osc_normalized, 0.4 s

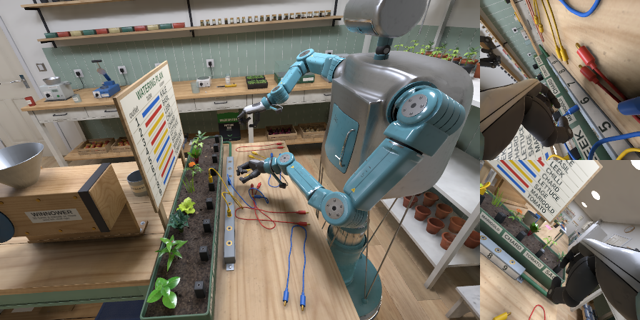R 444 -332 175, 36 0 -93, 93 0 36, 12, tips 17 28 106, 18 66 108, 6 44 74. L 502 -49 77, 90 24 -35, -24 97 4, 11, tips 18 -28 106, 18 -65 108, 7 -43 74. Base. Camera 479 717 652, 1 -84 -54, -100 3 -7

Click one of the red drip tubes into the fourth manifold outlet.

[0.000, 0.000, 0.000, 0.000, 0.000, 0.000, 0.74, 0.000, 0.000, 0.000, 0.000, 0.000, 0.000, 0.000, 0.000, 0.000, -0.287, 0.159, -0.054, 0.001, 0.696, -0.397, 0.78, 0.000, -0.006, 0.000, 0.000, 0.000, 0.000, 0.000, 0.000, 0.000, 0.000, 0.000, 0.000]
